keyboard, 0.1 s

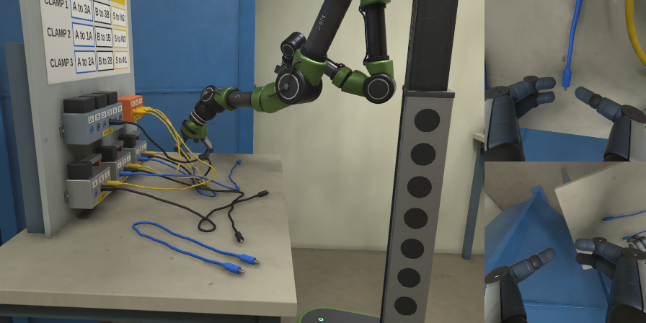R 133 183 1702, -33 94 8, -28 -2 -96, 26, tips 0 -22 130, 12 21 130, -12 21 131. L -165 371 1469, -2 98 20, -99 0 -12, 26, tips 0 22 129, 12 -21 130, -12 -21 130. Base. Camera 405, 0 25 97, 100 -1 0

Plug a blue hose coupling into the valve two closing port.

R> x1 L> a1 f2
